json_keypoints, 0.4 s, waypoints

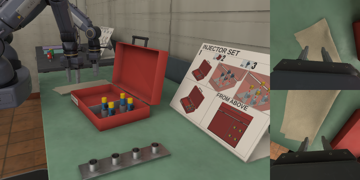R 376 -6 69, 0 0 -100, 64 -77 0, 45. L 516 89 68, 0 0 -100, -41 -91 0, 45. Base. Camera 235 -1109 382, 38 87 -33, 91 -40 -1
{"right": {"points": [376.0, -6.4, 188.6, 354.6, 19.0, 68.8, 396.6, -31.1, 68.5]}, "left": {"points": [516.4, 88.5, 188.2, 503.0, 59.0, 68.2, 529.9, 118.6, 68.3]}, "base": [0.0, 0.0, 0.000]}

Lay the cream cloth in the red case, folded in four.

{"right": {"points": [424.5, -3.1, 199.9, 393.0, 8.4, 80.1, 454.7, -13.2, 79.7]}, "left": {"points": [462.2, 143.5, 199.9, 435.1, 124.5, 80.0, 488.3, 162.7, 79.8]}, "base": [0.0, -0.1, 0.000]}
